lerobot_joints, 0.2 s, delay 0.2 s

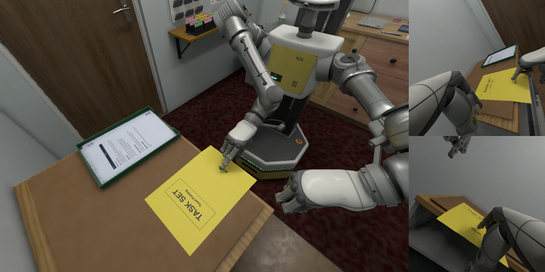R joints 124 20 -111 83 -122 62 -70, 721 95 7, 47 -3 -88, 88 -5 47, 64, tips 9 -6 134, 16 103 137, 6 47 80, -11 44 71. L joints 80 51 -27 61 94 -83 -27, 803 296 151, 15 -20 -97, -58 77 -25, 0, tips 23 -48 87, 19 -51 134, 6 -47 80, -11 -43 72. Torso joints 436. Base. Camera 1029 274 556, -46 -46 -76, -67 74 -4
{"right_j1.pos": 123.7, "right_j2.pos": 20.3, "right_j3.pos": -111.5, "right_j4.pos": 83.2, "right_j5.pos": -121.8, "right_j6.pos": 62.1, "right_j7.pos": -70.0, "right_grip.pos": 62, "right_thumb_x.pos": 9.4, "right_thumb_y.pos": -5.5, "right_thumb_z.pos": 134.0, "right_index_x.pos": 16.1, "right_index_y.pos": 102.8, "right_index_z.pos": 136.8, "right_middle_x.pos": 6.3, "right_middle_y.pos": 46.8, "right_middle_z.pos": 80.3, "right_ring_x.pos": -10.7, "right_ring_y.pos": 43.6, "right_ring_z.pos": 71.1, "left_j1.pos": 80.2, "left_j2.pos": 51.1, "left_j3.pos": -27.3, "left_j4.pos": 60.6, "left_j5.pos": 93.5, "left_j6.pos": -82.6, "left_j7.pos": -27.3, "left_grip.pos": 0, "left_thumb_x.pos": 22.5, "left_thumb_y.pos": -47.7, "left_thumb_z.pos": 86.6, "left_index_x.pos": 18.6, "left_index_y.pos": -51.3, "left_index_z.pos": 134.4, "left_middle_x.pos": 6.3, "left_middle_y.pos": -46.9, "left_middle_z.pos": 80.3, "left_ring_x.pos": -11.1, "left_ring_y.pos": -43.4, "left_ring_z.pos": 71.6, "t1.pos": 436.2, "forward.pos": 0.0, "left.pos": 0.0, "turn_left.pos": 0.0}

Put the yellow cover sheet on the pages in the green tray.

{"right_j1.pos": 124.3, "right_j2.pos": 17.5, "right_j3.pos": -113.8, "right_j4.pos": 86.8, "right_j5.pos": -131.6, "right_j6.pos": 67.4, "right_j7.pos": -59.4, "right_grip.pos": 49, "right_thumb_x.pos": 11.8, "right_thumb_y.pos": 7.2, "right_thumb_z.pos": 134.2, "right_index_x.pos": 16.1, "right_index_y.pos": 99.8, "right_index_z.pos": 135.8, "right_middle_x.pos": 6.3, "right_middle_y.pos": 46.8, "right_middle_z.pos": 80.4, "right_ring_x.pos": -10.7, "right_ring_y.pos": 43.4, "right_ring_z.pos": 71.0, "left_j1.pos": 80.2, "left_j2.pos": 51.0, "left_j3.pos": -27.3, "left_j4.pos": 60.6, "left_j5.pos": 93.5, "left_j6.pos": -82.6, "left_j7.pos": -27.3, "left_grip.pos": 0, "left_thumb_x.pos": 22.8, "left_thumb_y.pos": -48.2, "left_thumb_z.pos": 87.1, "left_index_x.pos": 18.4, "left_index_y.pos": -51.5, "left_index_z.pos": 134.5, "left_middle_x.pos": 6.3, "left_middle_y.pos": -46.7, "left_middle_z.pos": 80.7, "left_ring_x.pos": -11.1, "left_ring_y.pos": -43.4, "left_ring_z.pos": 71.5, "t1.pos": 436.2, "forward.pos": 0.0, "left.pos": 0.0, "turn_left.pos": 0.0}
